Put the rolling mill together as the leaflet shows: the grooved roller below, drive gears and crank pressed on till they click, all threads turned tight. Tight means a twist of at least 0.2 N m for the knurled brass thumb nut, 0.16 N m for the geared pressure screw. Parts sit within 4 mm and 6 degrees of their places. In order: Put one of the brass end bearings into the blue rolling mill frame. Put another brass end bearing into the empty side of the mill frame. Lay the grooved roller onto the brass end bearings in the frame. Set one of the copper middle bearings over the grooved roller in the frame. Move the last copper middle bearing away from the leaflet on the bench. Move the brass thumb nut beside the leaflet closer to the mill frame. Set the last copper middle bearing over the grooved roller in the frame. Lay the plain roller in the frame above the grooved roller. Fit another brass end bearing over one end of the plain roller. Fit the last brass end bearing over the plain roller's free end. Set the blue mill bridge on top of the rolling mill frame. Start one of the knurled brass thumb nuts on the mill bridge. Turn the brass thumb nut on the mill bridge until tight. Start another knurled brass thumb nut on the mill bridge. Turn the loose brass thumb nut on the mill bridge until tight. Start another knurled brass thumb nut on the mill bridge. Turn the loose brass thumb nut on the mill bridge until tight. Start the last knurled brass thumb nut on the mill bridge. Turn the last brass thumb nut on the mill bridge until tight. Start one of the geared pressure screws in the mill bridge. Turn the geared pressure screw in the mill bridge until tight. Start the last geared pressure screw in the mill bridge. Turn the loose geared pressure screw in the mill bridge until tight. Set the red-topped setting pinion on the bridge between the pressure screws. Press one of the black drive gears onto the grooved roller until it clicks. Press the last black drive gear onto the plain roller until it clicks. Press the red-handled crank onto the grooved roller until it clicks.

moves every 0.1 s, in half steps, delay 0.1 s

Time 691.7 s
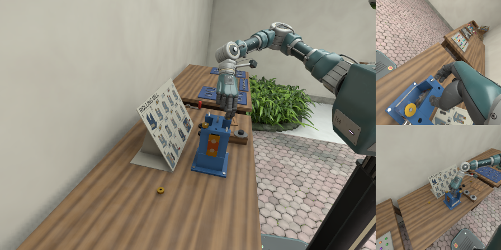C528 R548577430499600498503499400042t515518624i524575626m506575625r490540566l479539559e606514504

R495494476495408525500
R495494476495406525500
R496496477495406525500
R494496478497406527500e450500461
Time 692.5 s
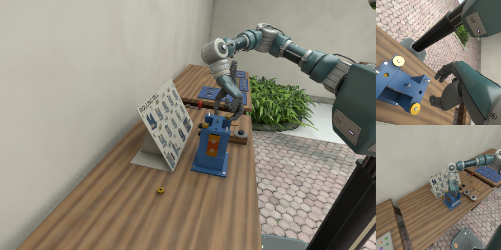C528 R542576419478595479597519484042t515518624i524575626m506575625r490540566l479539559e583515486

R477510462516408521500
R477510462516408521500e458484431
R476512463517408522500
R476512463517408522500
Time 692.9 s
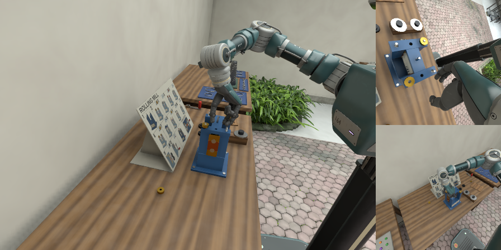C528 R538578412478594475586531540042t515518624i524575626m506575625r490540566l479539559e576513475

R474516464517408520500
R470520465517408520500
R459530462519406515500
R449540457522406510500e473508439
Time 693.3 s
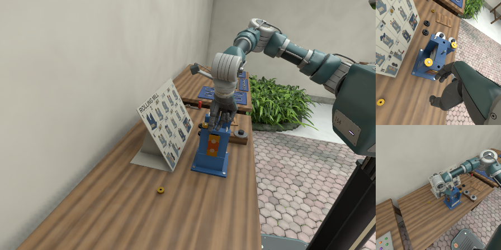C528 R532582405481594473538532587042t515518624i524575626m506575625r490540566l479539559e571511464

R441550456524408509500e474510437
R439552458524408509500
R440554462524408509500
R441556466524408509500
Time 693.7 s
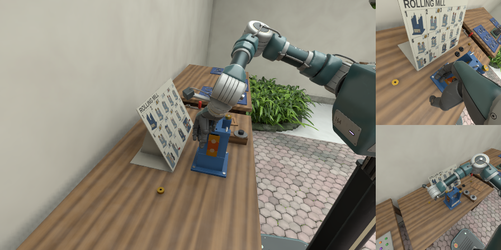C528 R520592397492598480474517595042t515518624i524575626m506575625r490540566l479539559e566513452

R441558469524408509500
R441564472522410507500e486552493
R437574473518428503500e484570488
R429588477513448499500e483592480
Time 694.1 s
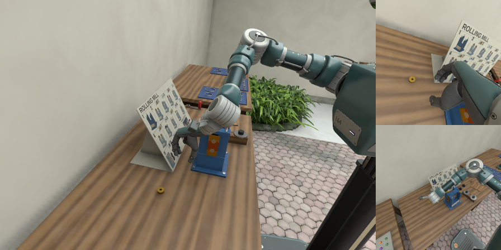C528 R508604391496600492421502562042t515518624i524575626m506575625r490540566l479539559e563520447

R429590480509462498500e486592472
R438584487507468496500
R455566491506476498500
R469546495504482499500
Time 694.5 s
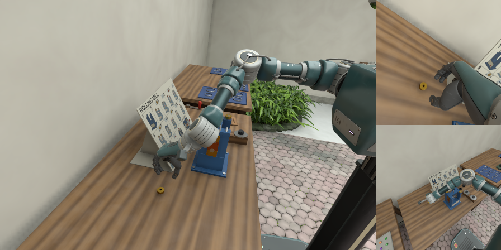C528 R494622388500600499407500538042t515518624i524575626m506575625r490540566l479539559e560536442

R483524499
hold
R500500500498500501500
hold
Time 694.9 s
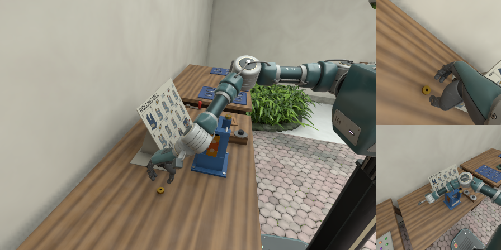C528 R491626387500600500405500533042t515518624i524575626m506575625r490540566l479539559e560541439

R502500499
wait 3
R504498499
hold
hold
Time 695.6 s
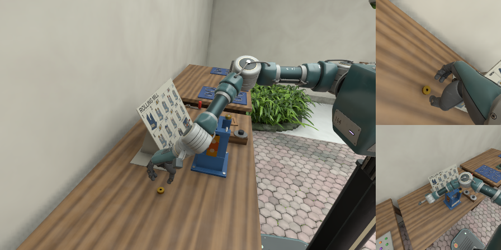C528 R491626387500600500405500533042t515518624i524575626m506575625r490540566l479539559e560541439

hold
R500512497
R500526494
R502540493e503542492
R502542493e505550493
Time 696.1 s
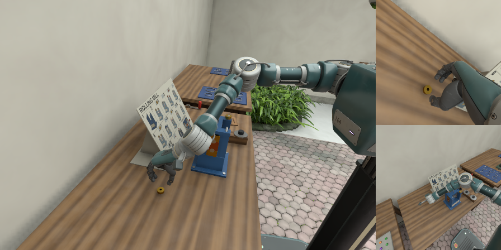C528 R491629387500600500405500533042t515518624i524575626m506575625r490540566l479539559e560543439

R500536497e505542493
R502526499
R502522499
R503522497
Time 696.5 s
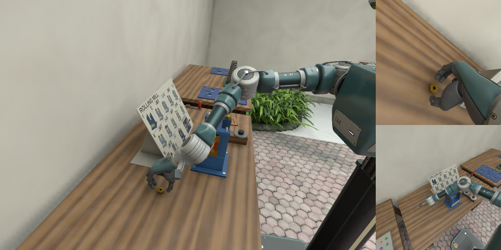C528 R491637387500600500405500533042t515518624i524575626m506575625r490540566l479539559e561551437

R503514497
R502504499
hold
hold
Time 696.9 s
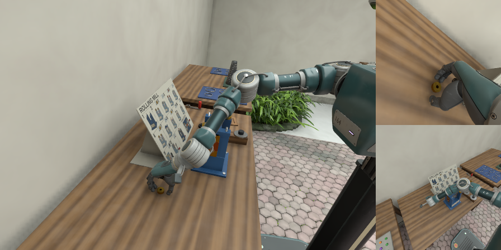C528 R491639386500600500405500533042t515518624i524575626m506575625r490540566l479539559e561552436

hold
Rt500502500i500497500m500498500
Rt500508500i500491500m500492500
Rt500511500i500488500m500489500
Rt500511500i500492500m500489500
Rt500503500i500494500m500495500
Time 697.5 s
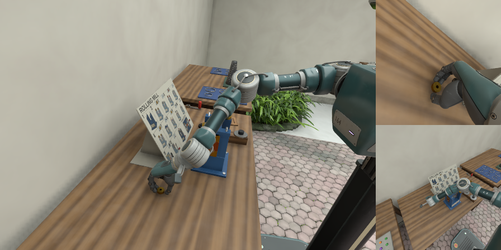C528 R491639386500600500405500533025t515526624i524566626m506567625r490540566l479539559e561552436

Rt500498500i500499500m499500500
Rt501504499i499496499m500498499r500500499l500501500
Rt502512497i499494498m500495498r500500497l500501498
Rt501511497l501500497
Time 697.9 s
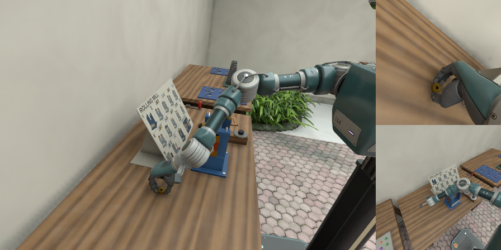C528 R491639386500600500405500533021t515527624i524563626m506564625r490540565l479539559e561552436

R502492499t501508498m500496498r500500497l501500497
R502484499t500509498r500500497l501501497
R502472499r500500497l501500498
R502466499t500510497i499493498m500495498r500500497l500500498
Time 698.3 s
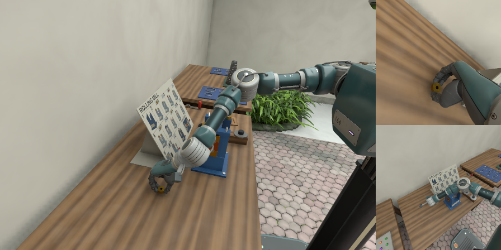C528 R491638386500600500405500533019t515529624i524563625m506564624r490540561l479540555e561552437

R502464499r500500497l500500498
R503468500
R503478500t501511498r500501498l500501498
R502492499
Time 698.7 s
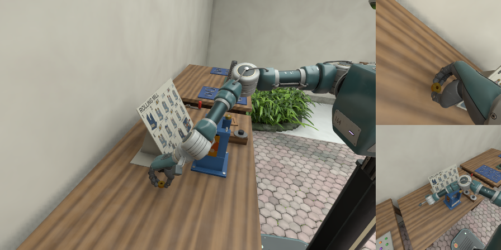C528 R491631386500600500405500533019t514529624i524562625m506564624r491540558l479540553e561547439

hold
Rt502511497r499501499l500501499
R504496499500498500500
R511480504500490500500
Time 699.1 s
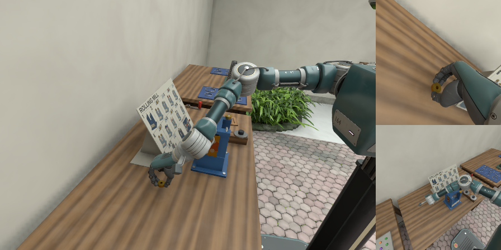C528 R491631386500600500405500532019t515529624i524562625m506564624r490541557l478541552e560547439

R519460510500478500500m499495499r500501499l500501499
R530438516502464499500
R541424523500454497500
R551410528500446497500t501512497m500494498r500501499
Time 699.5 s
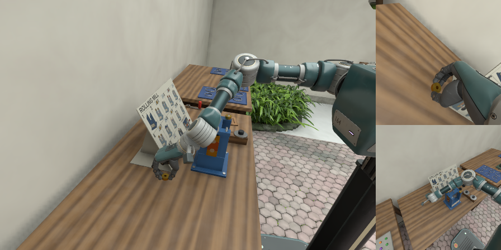C528 R495622389500600500401500515018t515529624i524562625m506563625r490542556l478542551e561540447

R557404532500442497500t501513496i498493498
R563404533500440497500t502515496i498492498m500493498
R567406534500438497500t502516495m500493497
R571410536502438496500i499491497
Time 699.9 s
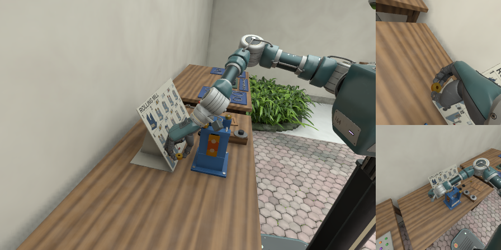C528 R507603396500600500403500474018t515529624i524562625m506563625r490543556l478542551e568526467

R575414541502438496500
R579422542499440496500
R583428544499446496500
R592438547500462497500
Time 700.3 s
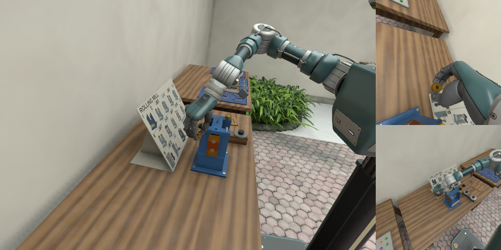C528 R522586404501600501422501437018t515529624i524562625m506563625r490543556l478542551e582516484

R596450549500480497500e582490569
R594474550e581498562
R585494545
R564516534
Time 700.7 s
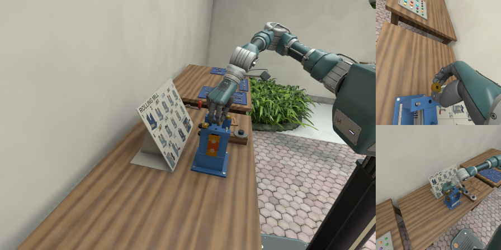C528 R541577415500600501431501427018t515529624i524562625m506563625r490543556l478542551e598514499

R543524521
R519520507t500510497i498494498m500495498
R508508501
hold
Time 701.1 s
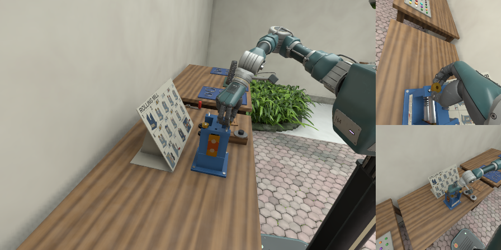C528 R548581419501600501431502427018t515529624i524562625m506563625r490543556l478542551e606517505

hold
R503500500497500503500
R503504500495500507500
R506508500
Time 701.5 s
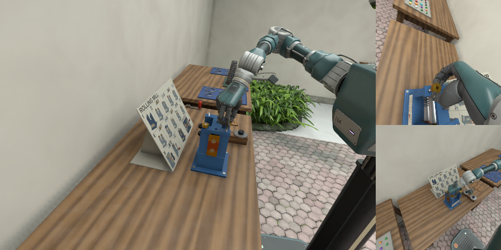C528 R548581419499600500431499428018t514529624i524562625m506563625r490543556l478542551e608518506

R504510499
R502510496
R500508497
R502506496
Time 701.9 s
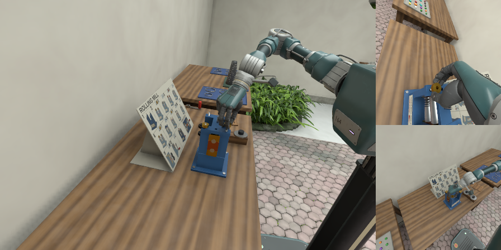C528 R548583419499600499431498427018t514529624i524562625m506563625r490543556l478542551e608519506

R503506497
R503506497
R502504499
hold
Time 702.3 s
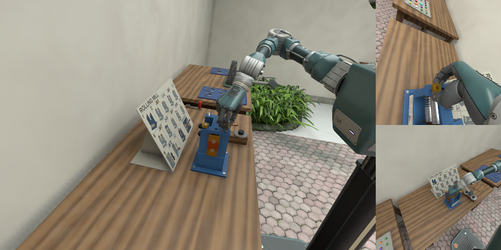C528 R549585419499600499431498427018t514529624i524562625m506563625r490543556l478542551e607520506

hold
hold
R502504496t502519495i499491498m500492497r500500501l500499501
R502508496t503528490i498487496m500488495
R503512497t503528489i498486495m500487494
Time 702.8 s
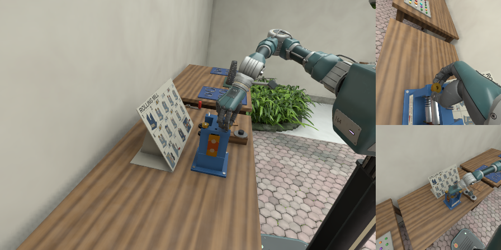C528 R548586419499600499431498427018t515529624i524562626m506563625r490543556l478542551e607520506

R503510497t503528489i497484494m500486494
Rt503526490i497485494r500500499
R502502496500502500500t503527490i497485495l501501499
R502502496499510498500t503530488m499485493
